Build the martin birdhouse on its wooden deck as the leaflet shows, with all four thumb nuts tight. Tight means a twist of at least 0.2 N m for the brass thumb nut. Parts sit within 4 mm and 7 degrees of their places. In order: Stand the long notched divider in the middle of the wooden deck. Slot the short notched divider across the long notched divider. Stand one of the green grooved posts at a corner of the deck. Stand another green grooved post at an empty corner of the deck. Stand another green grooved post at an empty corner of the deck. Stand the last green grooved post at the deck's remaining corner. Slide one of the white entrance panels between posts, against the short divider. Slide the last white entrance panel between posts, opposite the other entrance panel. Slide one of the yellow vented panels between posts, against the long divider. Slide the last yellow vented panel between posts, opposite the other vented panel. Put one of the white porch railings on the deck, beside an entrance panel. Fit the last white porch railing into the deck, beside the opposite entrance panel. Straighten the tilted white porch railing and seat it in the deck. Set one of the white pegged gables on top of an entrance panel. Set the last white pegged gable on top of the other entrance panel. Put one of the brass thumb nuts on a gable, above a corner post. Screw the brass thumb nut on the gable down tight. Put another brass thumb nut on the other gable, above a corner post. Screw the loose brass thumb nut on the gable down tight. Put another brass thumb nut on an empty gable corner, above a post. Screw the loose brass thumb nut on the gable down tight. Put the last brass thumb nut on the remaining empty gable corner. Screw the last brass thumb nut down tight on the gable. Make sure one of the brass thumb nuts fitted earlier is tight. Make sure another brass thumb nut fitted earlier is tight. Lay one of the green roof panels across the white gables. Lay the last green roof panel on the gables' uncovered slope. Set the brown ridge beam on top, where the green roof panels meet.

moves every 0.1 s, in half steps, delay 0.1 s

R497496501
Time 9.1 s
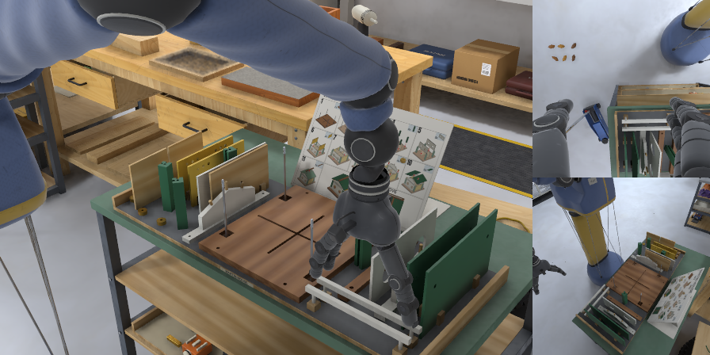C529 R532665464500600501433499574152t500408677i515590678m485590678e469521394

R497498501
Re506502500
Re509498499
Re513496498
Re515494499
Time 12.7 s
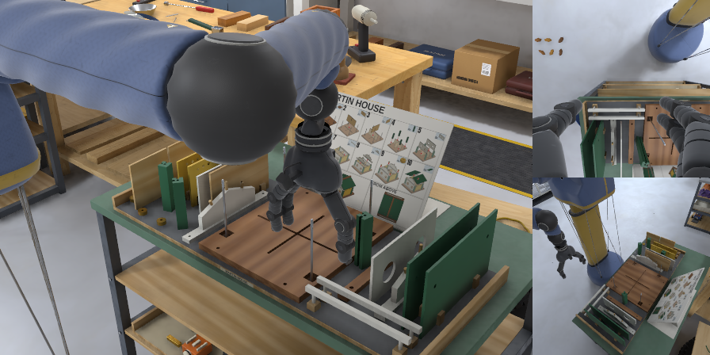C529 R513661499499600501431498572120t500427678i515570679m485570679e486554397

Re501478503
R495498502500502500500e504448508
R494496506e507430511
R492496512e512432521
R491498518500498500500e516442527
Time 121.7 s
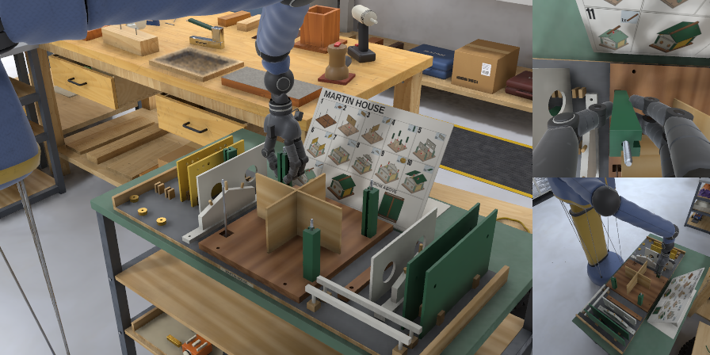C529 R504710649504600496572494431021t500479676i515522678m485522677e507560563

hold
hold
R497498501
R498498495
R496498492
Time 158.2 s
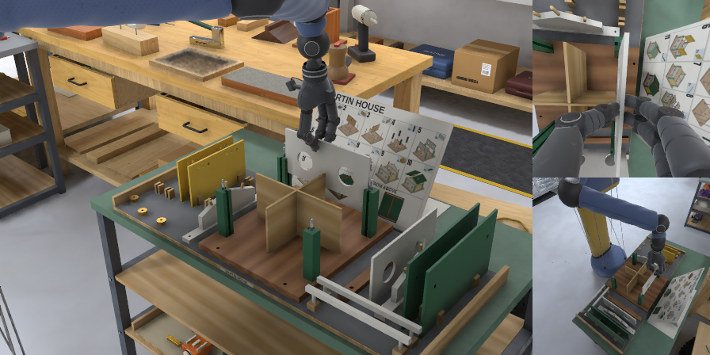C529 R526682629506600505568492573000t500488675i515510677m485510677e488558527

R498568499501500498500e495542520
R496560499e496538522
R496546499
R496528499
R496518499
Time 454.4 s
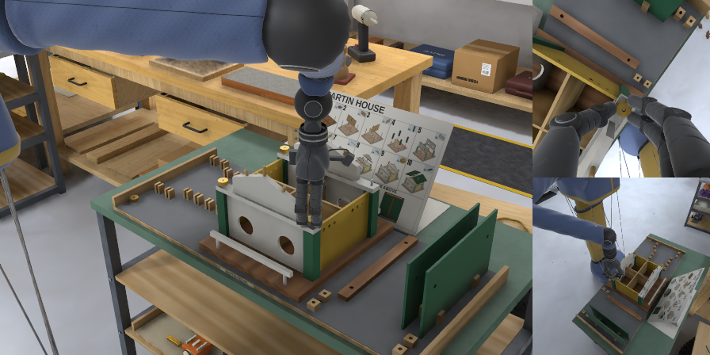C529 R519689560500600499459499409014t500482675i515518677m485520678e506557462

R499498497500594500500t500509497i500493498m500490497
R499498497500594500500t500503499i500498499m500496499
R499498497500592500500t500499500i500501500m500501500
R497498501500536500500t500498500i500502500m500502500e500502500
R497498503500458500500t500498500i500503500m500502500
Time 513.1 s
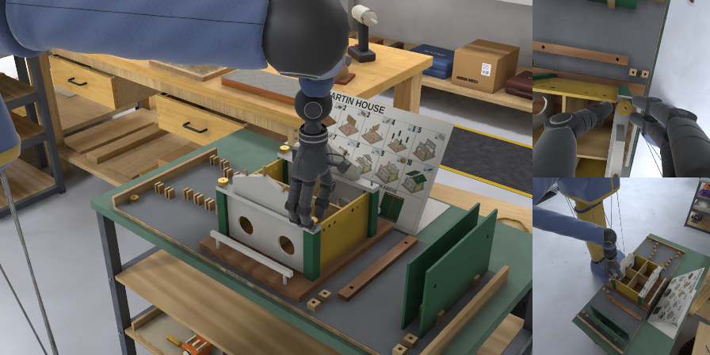C529 R519689560501600499440499420028t500474677i515525678m485525678e506558463

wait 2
R497484501
R495468502
R489444507
R483422513e498470493
R470410523500498500500e500464500
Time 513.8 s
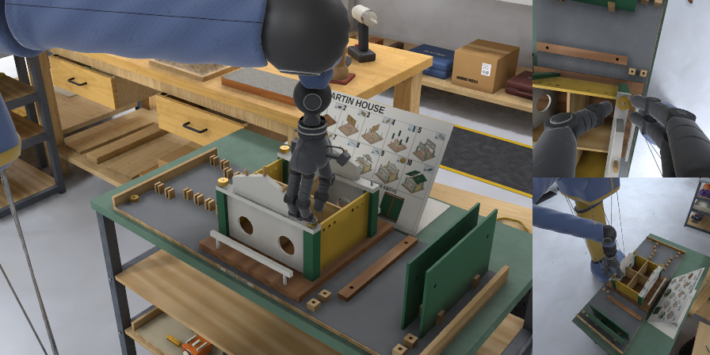C529 R518681561501600499440500420028t500474677i515525678m485525678e505553461

R458410534e504470514
R447420543499498502500e507470528
R438430550499496502500e510466538
R426448559e513452560
R420462563e512434579
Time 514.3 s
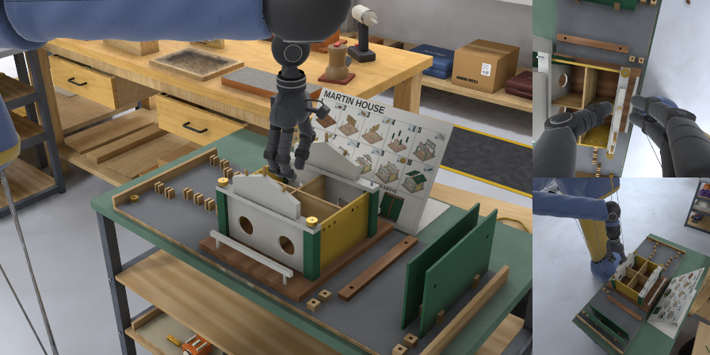C529 R504660572501600500442501419028t500474677i515525678m485525678e507542470

R418476564499498502500e511446582
R416490563499496502500
R416502563
R418510564500498500500e511504589
R418518562500496500500e508504590
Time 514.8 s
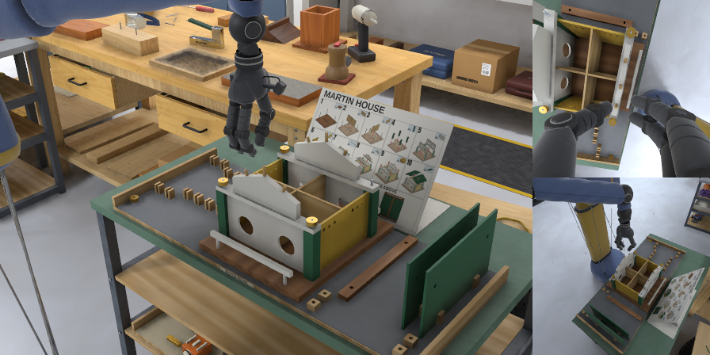C529 R482657589501600499443500418028t500474677i515525678m485525678e510535496

R418524562e506512591
R421532561e504524591
R424538560502498501500e499530593
R424542558e495534592
R425546556502498501500e491538592
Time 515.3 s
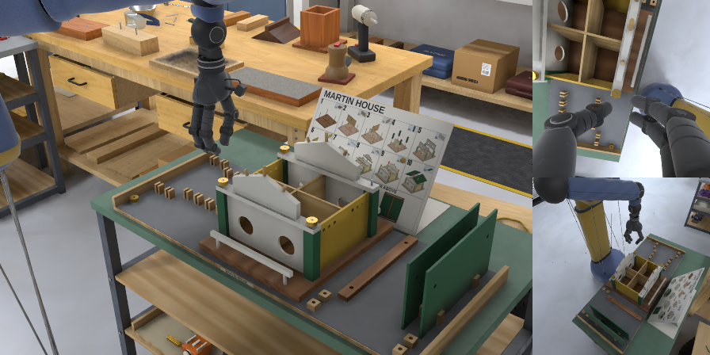C529 R461666606502600499445500416028t500474677i515525678m485525678e510540525

R427550555e490540588
R430552554502498501500
R430552554
R428554553502498501500
R430554554e472548585
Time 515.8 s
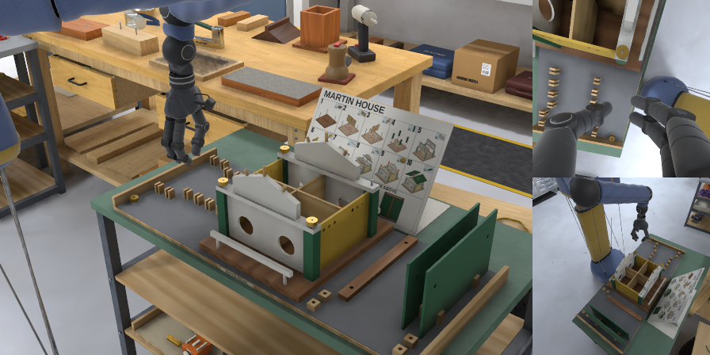C529 R441681622501600499447500415028t500474677i515525678m485525678e505552551

R430554554500498500500
R430552554500496500500
R430554554
R430554554502498501500
R430554554e456548571
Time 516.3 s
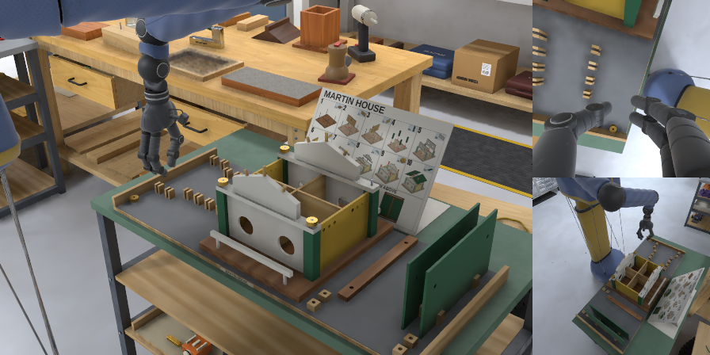C529 R422697637501600499449499414028t500474677i515525678m485525678e494566576

R430554554503498499500
R430554554503496499500e452568557
R431556552e450576550
R436558547502498501500e448564550
R454554534
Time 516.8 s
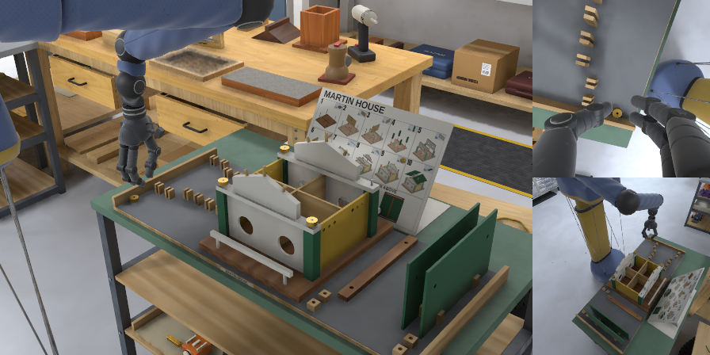C529 R404713652500600499451499413028t500474677i515525678m485525678e479582594

R472548520
R489532507
R496520501
R498510499
R497504501
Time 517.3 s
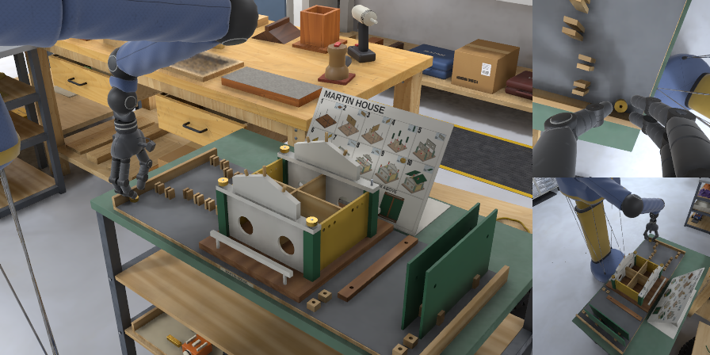C529 R399723656500600499451500413028t500474677i515525678m485525678e475589596

R497500501
hold
hold
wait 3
R498500499
hold
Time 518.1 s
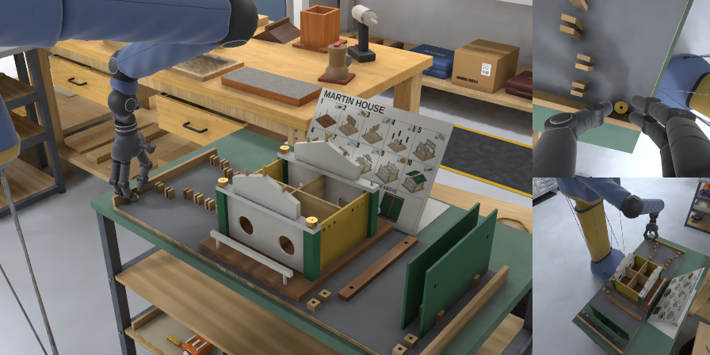C529 R399724656500600500451500413028t500474677i515525678m485525678e475589596

hold
hold
R498508499
R496520499
R496524499
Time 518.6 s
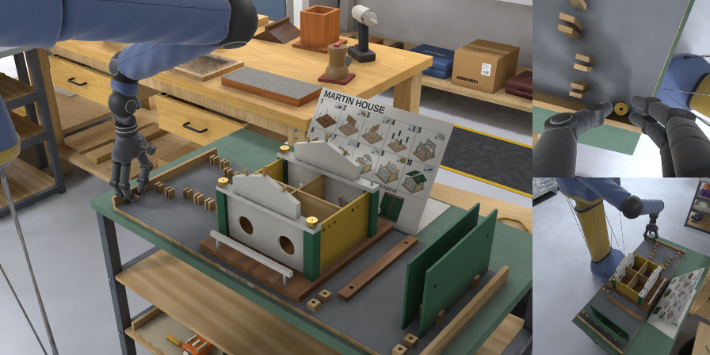C529 R399726656500600500451500413028t500474677i515525678m485525678e475591596

R497520497
R499512497
hold
hold
Rt500504500i500496500m500496500
Rt500505500m500495500
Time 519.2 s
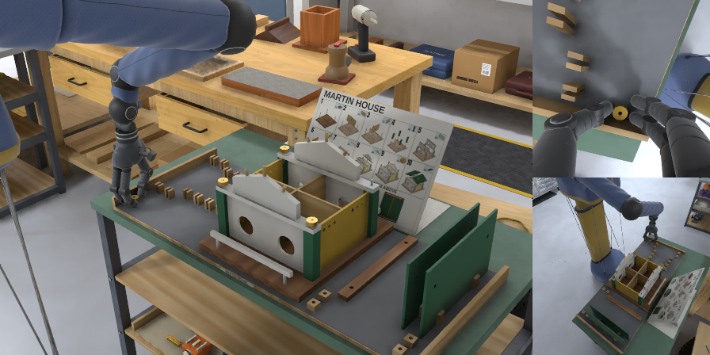C529 R399729655500600500451500413027t500474676i515525678m485525678e474593596

Ri500496500m500495500
Rt500506500i500495500m500495500
Rm500499500
Rt500502499i500496500
Ri500495500
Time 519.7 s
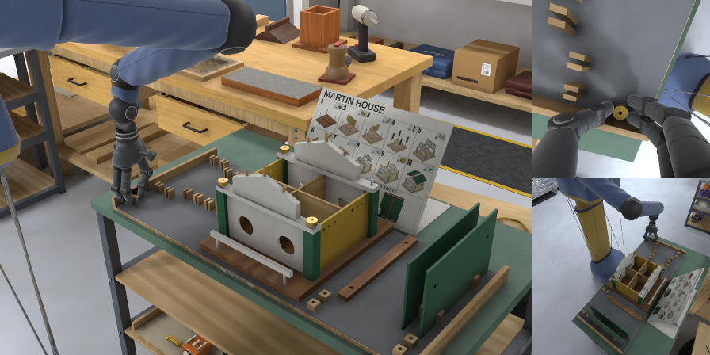C529 R399729656500600501451501413020t500477678i515518678m485520679e474593595

Rt500501499
Ri500495500
Rt500501500i500495500
Ri500495500
Ri500495500
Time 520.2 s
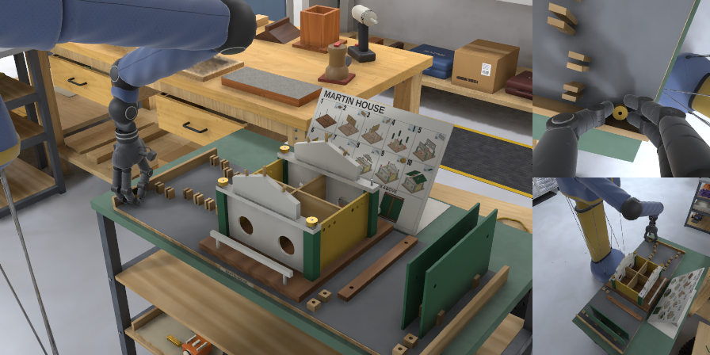C529 R399729656500600500451501413017t500476677i515512678m485520678e474593595

Ri500500499m500499500
R498502499t500506498i500498499m500496499
Rt500509497i500497498m500493498
Rt500511496i500495498m500492497
Rm500492497
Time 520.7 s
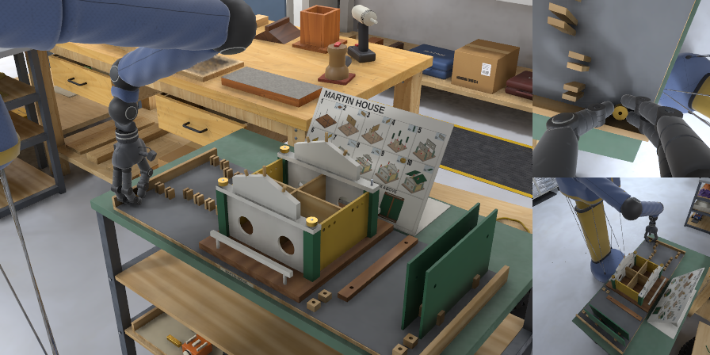C529 R399729655500600500451500413012t500478676i515508677m485519678e474593596

Ri500497499m500491497
Rm500492498
hold
hold
R502498494
R504496489
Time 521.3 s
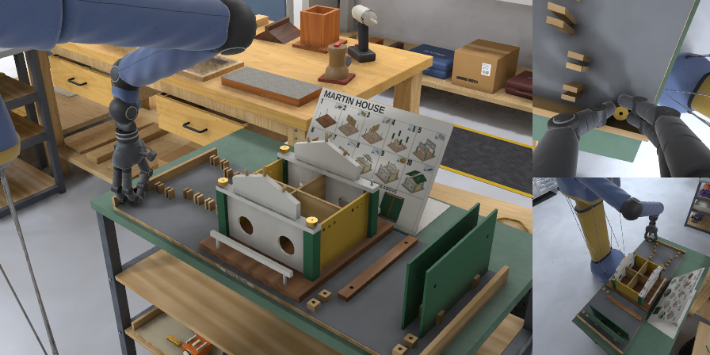C529 R399729655500600500451500413009t500479676i515504675m485520678e474593595

R508496484t500507498m500490497
R511498481
R512498477
R512498477
R508500484
